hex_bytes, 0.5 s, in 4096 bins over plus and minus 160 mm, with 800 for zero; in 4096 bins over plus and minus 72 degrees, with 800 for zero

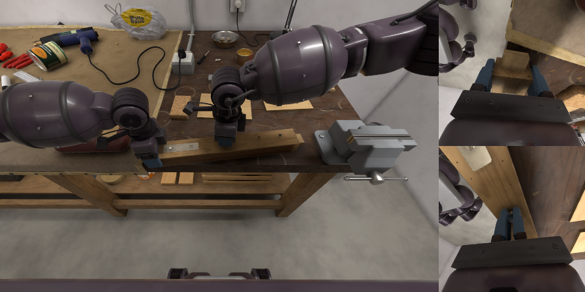R 18 395 316, 0 100 1, 9 -1 100, 9. L -188 426 289, 1 100 0, -13 0 99, 60. Camera 455, 0 80 60, 100 0 0

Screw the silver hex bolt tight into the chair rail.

8067E57FD8057FAE63FF37FE800800800800800781
